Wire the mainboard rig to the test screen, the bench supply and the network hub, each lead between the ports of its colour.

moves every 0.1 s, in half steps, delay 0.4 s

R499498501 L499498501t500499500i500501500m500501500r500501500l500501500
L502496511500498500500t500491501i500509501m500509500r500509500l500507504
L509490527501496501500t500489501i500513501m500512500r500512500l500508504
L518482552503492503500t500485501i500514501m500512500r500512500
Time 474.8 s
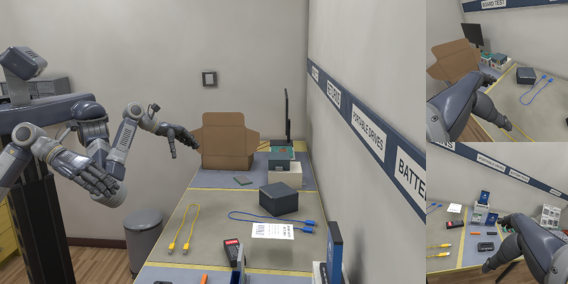C517 R420585458544589508575469441096t515488623i521606624m504606625r487607622l472604602e336603433 L466593556545583467432508428096t515512623i521394624m504394625r487393622l472396602e406608505

L528476575505490506500t500487500i500512500m500512500r500512500l501507503
L534472588507488507500t500487500i500512500m500512500r500512500l501508503
L536472592505486506500t500487500i500511500m500512500r500512500l500515503
L534470594505484506500t500487500i500512500m500512500r500512500l500516501
L534468594505486506500t500489500i500512500m500512500r500512500l500512500
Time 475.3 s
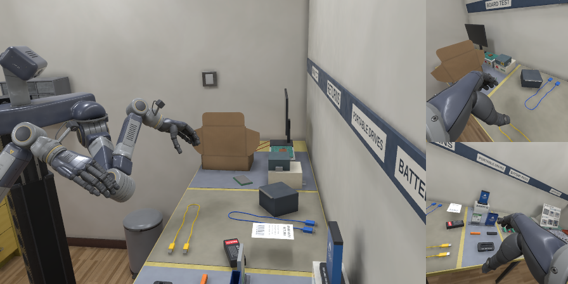C517 R420584458544589509575469441096t515488623i521606624m504606625r487607622l472604602e336603433 L471590567544585471435508424072t515496624i521411626m504408625r488408622l472404607e418601508

L536468592505486506500t500492500i500506500m500510500r500510500l500509499
L536470592505486506500t500498500i500504500m500505500r500505500l500505500
L534470594505486506500t500498500m500503500r500503500e543468559
L534470594507484507500t500498499i500504499e537466564
L534470591507484507500t501489498i500507499m500504499e531470564
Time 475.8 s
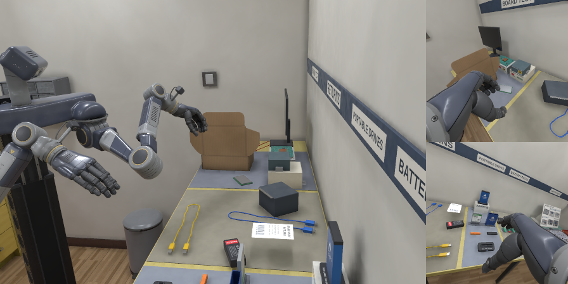C517 R420584458544589508575469441096t515488623i521606624m504606625r487607622l472604602e336603433 L480583590541589480444508417039t515480624i521427626m504425625r488425622l473423609e436590520

L534470591505486506500t500497500i500502500m500501500
L534470591505486506500t500501501i500498501
L536468592505486506500
L536468592505486506500m500499500
L534470591505484506500i500499500
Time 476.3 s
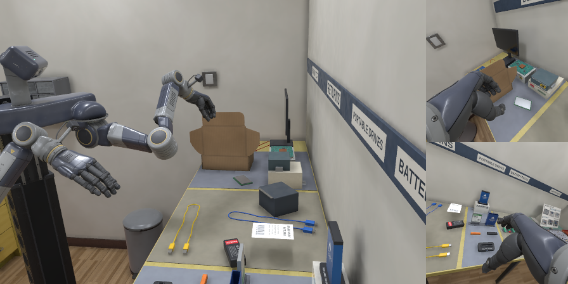C517 R420584458544589508575469441096t515488623i521606624m504606625r487607622l472604602e336603433 L491575616536593490455508411026t516473623i521433625m504431625r488429622l473427609e448580539

L533482586505486506500
L530500581504488504500
L522518556503490503500
L507530523
R496500498 L500526500e502518490
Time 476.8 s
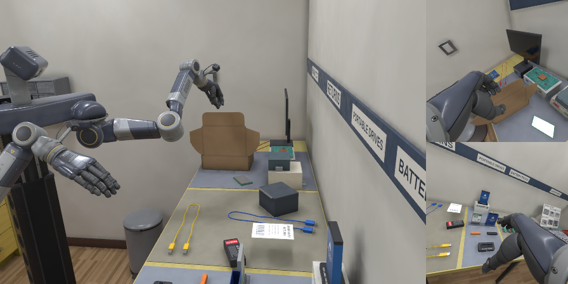C517 R420584458544589508575469441096t515488623i521606624m504606625r487607622l472604602e336603433 L501567642530595499467509406031t515476625i521430626m504430625r488429622l473427609e453570562

L499510496e500508489
Le500498494
hold
hold
hold
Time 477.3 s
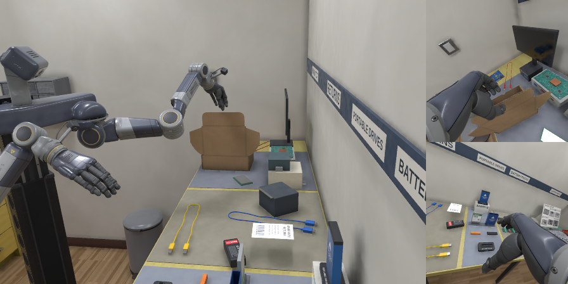C517 R420585458544589508575469441096t515488623i521606624m504606625r487607622l472604602e336603432 L506573652528596502472510405031t515476625i521430626m504430625r488429622l473427609e453571571

hold
L496498498
L496500498i500501500m500501500r500501500l500501500
L497506500
L496516501
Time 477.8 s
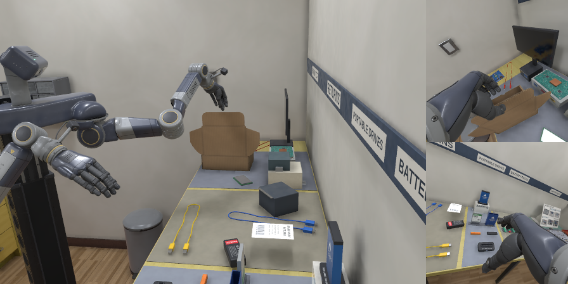C517 R420585458544589508575469441096t515488623i521606624m504606625r487607622l472604602e336603433 L505573652528596502472510405031t515476625i521430626m504430625r488429622l473427609e453570571

L496528501
L496538501
L496542501
L496540501
L496530501
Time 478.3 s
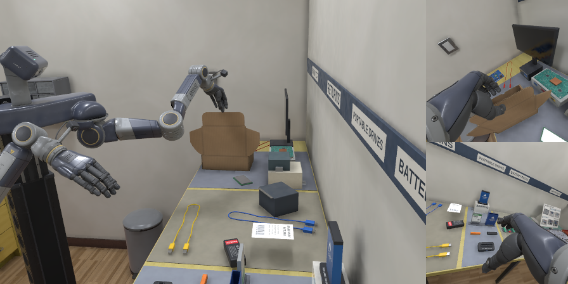C517 R420585458544589508575469441096t515488623i521606624m504606625r487607622l472604602e336603433 L505575652528596502472510405031t515476625i521431626m504431625r488430622l473428609e453572570

L496518501
hold
hold
hold
hold
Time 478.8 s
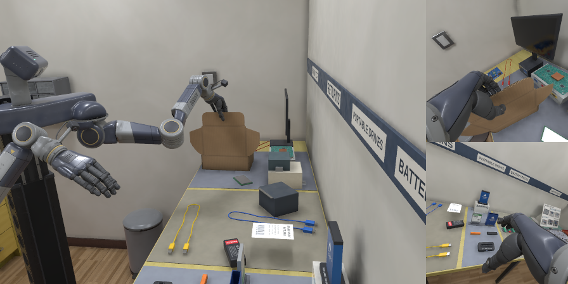C517 R420585458544589508575469441096t515488623i521606624m504606625r487607622l472604602e336603433 L505586653528596502472510405031t515476625i521431626m504431625r488430622l473428609e453579568

hold
L494496500
hold
L494496500
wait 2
Lt500495500i500506500m500504500r500504500l500504500
Lt500494500m500505500r500505500l500505500
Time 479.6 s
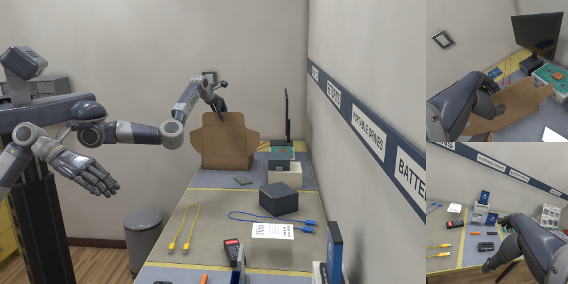C517 R420585458544589508575469441096t515488623i521606624m504606625r487607622l472604602e336603433 L505586653528596502472510405031t515476625i521431626m504431625r488430622l473428609e452580568

Lt500494500i500507500m500505500r500505500l500505500
Lt500495500i500507500m500505500r500505500l500505500
Lt500495500i500507500m500505500r500505500l500505500
Lt500495500i500507500m500505500r500505500l500505500
Lt500495500i500507499m500505500r500505500l500505500
Lt500495500i500507499m500505500r500505500l500505500
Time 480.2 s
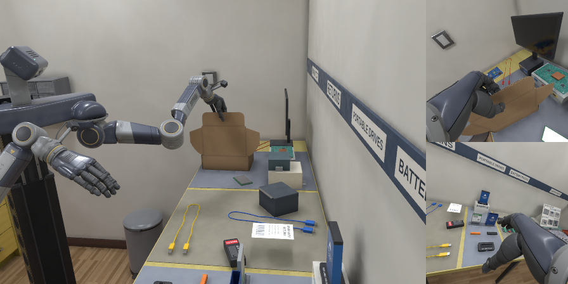C517 R420585458544589508575469441096t515488623i521606624m504606625r487607622l472604602e336603433 L505586653528596502472510405019t515470625i521437626m504436625r488435622l472433609e452580568

Lt500495500m500505500r500505500l500505500
Lt500494500i500502500m500505500r500505500l500505500
Lt500499499i500500499m500505500r500505500l500505500
Lt500495498i500503499m500500499r500507500l500507500
Lt500492497i499507498m500500499
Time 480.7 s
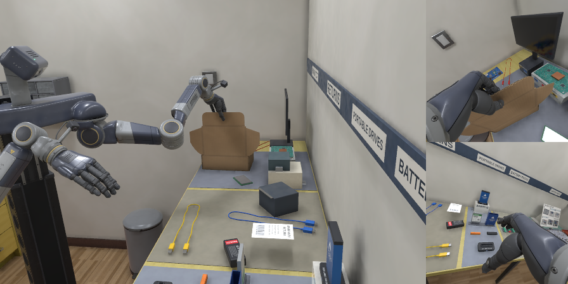C517 R420585458544589508575469441096t515488623i521606624m504606625r487607622l472604602e336603433 L505586653528596502472510405005t515464625i521447626m504443625r488442622l472440609e452580568

Lt501487496i499508498m500500499
Lt501487496i499508497m500501499r500503499
Lm500502499r501503498
Lr501504498l501501500
Lm500501500
